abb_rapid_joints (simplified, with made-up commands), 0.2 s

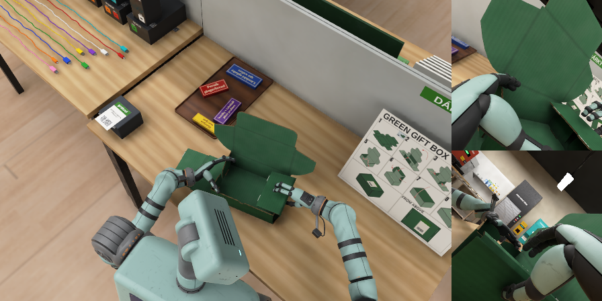R joints 43 47 -33 97 143 -57 -58, 492 -67 89, 5 70 -72, 5 71 70, 56, tips 13 4 104, 18 74 105, 3 73 105. L joints 9 14 4 116 94 -58 42, 472 126 86, 8 -99 -12, -99 -7 -7, 81, tips 20 25 95, 18 -103 95, 6 -106 95. Torso joints 187. Base. Camera -116 -202 1356, 45 26 -85, 48 -88 -1
T_ROB_R: MoveAbsJ [43.3,47.3,-33.2,96.7,143.2,-56.5,-57.7], v10, fine, tool0;
T_ROB_R: g_MoveTo 56.4;
T_ROB_R: Set_thumb [12.5,4.4,104.3];
T_ROB_R: Set_index [17.9,73.6,105.3];
T_ROB_R: Set_middle [3.3,73.2,105.4];
T_ROB_L: MoveAbsJ [8.6,14.1,4.0,116.1,94.5,-57.8,42.3], v10, fine, tool0;
T_ROB_L: g_MoveTo 80.6;
T_ROB_L: Set_thumb [20.3,25.4,94.7];
T_ROB_L: Set_index [17.9,-103.4,95.1];
T_ROB_L: Set_middle [6.2,-105.5,95.3];
Set_torso [186.6];
Set_base [0.0,0.0,0.0];

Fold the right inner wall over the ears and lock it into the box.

T_ROB_R: MoveAbsJ [50.8,48.6,-39.7,95.5,139.1,-58.7,-51.0], v150, fine, tool0;
T_ROB_R: g_MoveTo 55.9;
T_ROB_R: Set_thumb [12.6,5.1,104.4];
T_ROB_R: Set_index [17.9,73.4,105.3];
T_ROB_R: Set_middle [3.4,73.4,105.4];
T_ROB_L: MoveAbsJ [8.5,13.7,4.1,115.2,95.4,-57.7,40.9], v20, fine, tool0;
T_ROB_L: Set_thumb [12.9,24.9,94.9];
T_ROB_L: Set_index [17.8,-103.6,95.0];
T_ROB_L: Set_middle [3.2,-104.6,95.8];
